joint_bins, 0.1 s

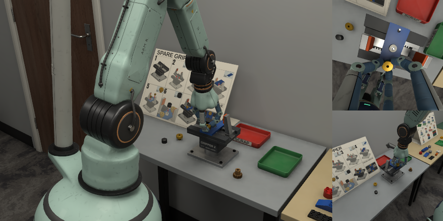R joints -17 16 128 -7 19 107, 382 124 923, 16 5 -99, 12 -99 -3, 22, tips 0 -19 147, 18 6 147, -14 12 145. Torso joints 280. Base. Camera -366 -781 1562, 48 75 -44, 83 -55 -3

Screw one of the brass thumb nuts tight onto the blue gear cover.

128 128 128 131 128 169 13 128 129 127 127 128 128 128 127 128 128 128 128 128
